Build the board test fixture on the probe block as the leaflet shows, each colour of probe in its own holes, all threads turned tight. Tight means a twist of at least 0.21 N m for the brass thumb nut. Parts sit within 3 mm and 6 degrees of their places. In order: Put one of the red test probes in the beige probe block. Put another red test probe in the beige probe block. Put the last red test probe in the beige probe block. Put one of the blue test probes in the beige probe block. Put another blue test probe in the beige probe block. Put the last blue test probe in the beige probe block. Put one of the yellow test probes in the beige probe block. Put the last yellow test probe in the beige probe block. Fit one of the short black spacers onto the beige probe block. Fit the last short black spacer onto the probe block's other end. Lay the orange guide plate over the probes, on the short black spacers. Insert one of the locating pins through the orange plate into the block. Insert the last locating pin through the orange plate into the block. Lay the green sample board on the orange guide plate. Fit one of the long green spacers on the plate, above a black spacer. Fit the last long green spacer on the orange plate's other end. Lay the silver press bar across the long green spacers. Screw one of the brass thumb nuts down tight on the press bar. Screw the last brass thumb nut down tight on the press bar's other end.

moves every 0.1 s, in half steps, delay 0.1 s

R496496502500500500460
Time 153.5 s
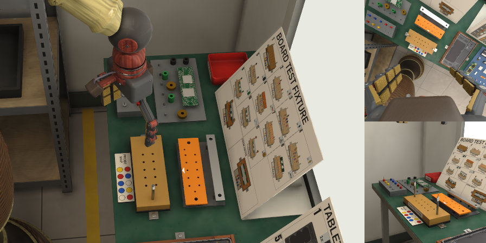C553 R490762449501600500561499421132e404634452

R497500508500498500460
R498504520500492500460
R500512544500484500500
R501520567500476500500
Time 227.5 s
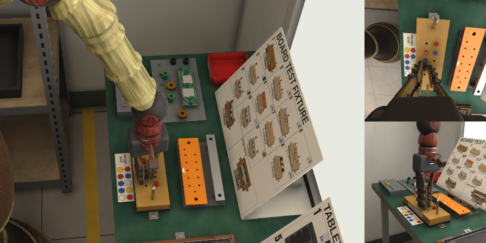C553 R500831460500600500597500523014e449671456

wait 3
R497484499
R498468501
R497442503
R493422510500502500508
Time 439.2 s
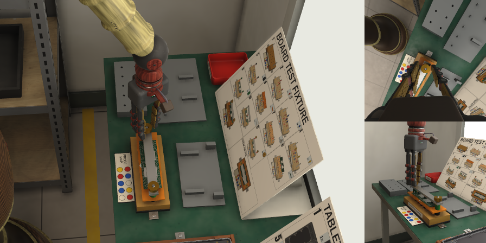C553 R500817488500600500566500575035e440663471

R497498499500436500500
hold
R498496501
R498496501500500500465
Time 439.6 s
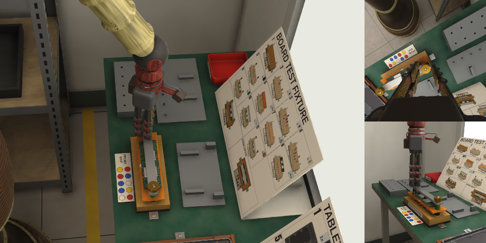C553 R500817488500600500533500594035e441663471

hold
hold
hold
hold
hold
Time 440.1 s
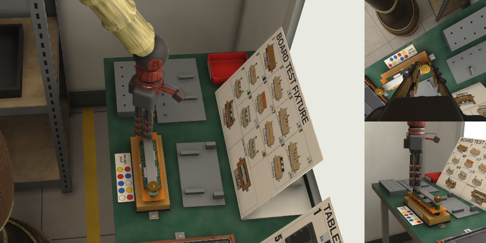C553 R500817488500600500533500594026e441663471

hold
hold
R497496497500508500500
R497496497500546500500
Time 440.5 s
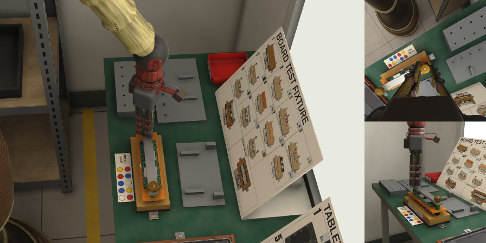C553 R500817488500600500534500594025e441663471

R497496497500588500500
R497496497497608499500
R495496498498610501500
R495496498500610500500
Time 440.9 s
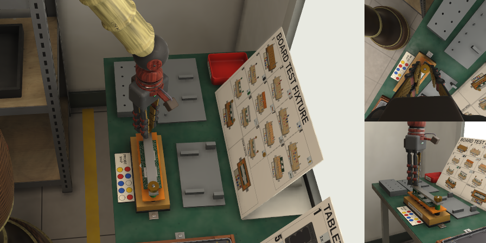C553 R500817488500600500584500555025e440663471

R495496498498612501500
R495496498498612501500
R495496498498610501500
R495496498500610500500
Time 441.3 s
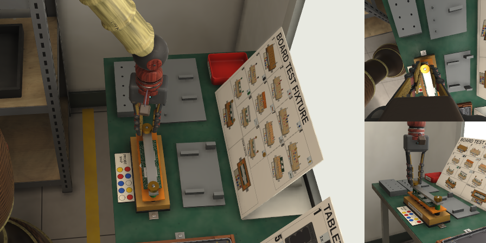C553 R500817488501600500597500475025e440663471

R496496500500610500500
R496496500498612501500
R496496500498612501500
R496496500500610500500
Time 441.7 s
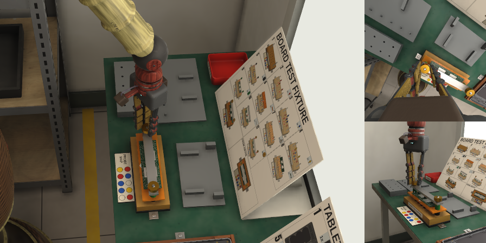C553 R500817488500600500546500411025e441663471

R496496500500610500500
R496496500500610500500
R496496500500610500500
R496496502498610501500
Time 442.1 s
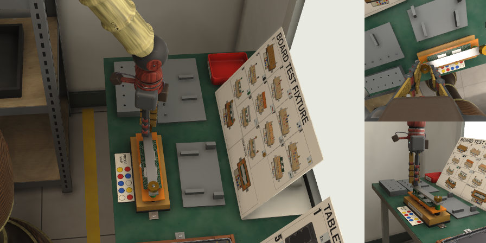C553 R500817488500600500465500406025e440663471

R496496502498610501500
R498496501500610500500
R498496501500610500500
R498496501500610500500
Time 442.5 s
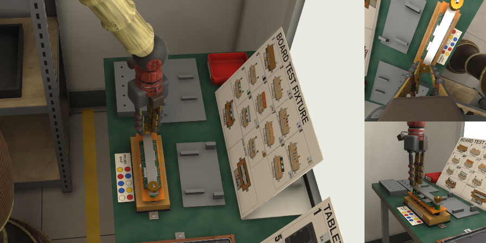C553 R500817488500600500407500464025e441663471

R497496499500610500500
R497496499498608501500
R497496499498608501500
R497496499498610501500
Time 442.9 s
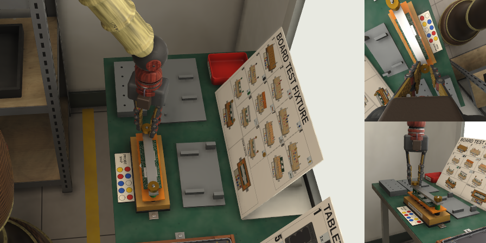C553 R500817488500600500410500544025e441663471

R497496499500602500500
R497496499500564500500
hold
hold
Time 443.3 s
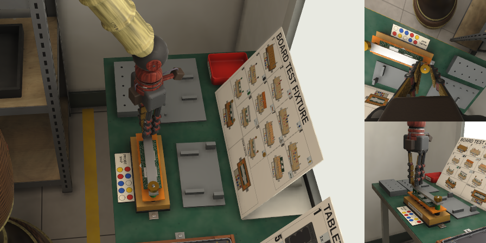C553 R500818488500600501451499587025e441663471

hold
R497496499498500501510
hold
hold
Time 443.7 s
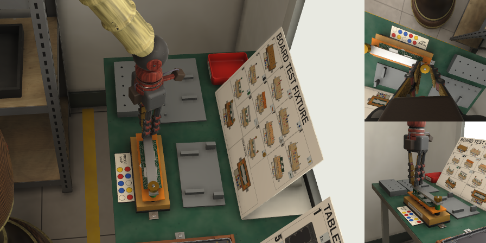C553 R500818488500600500451500587025e441663471

hold
hold
hold
R498498501500474500500
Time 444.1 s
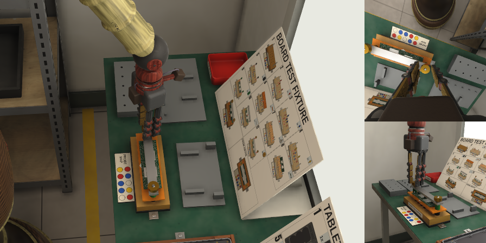C553 R500817488500600500451500587035e441663471

R497496499502430499500
R497496499502400499500
R497496499502392499500
R498498501500390500500
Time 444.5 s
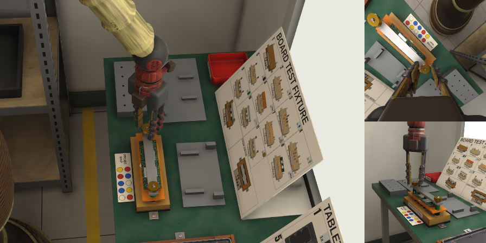C553 R499817488500600500408500539035e441663471

R498496501500390500500
R498496501502390499500
R497496499502392499500
R497496499500392500500
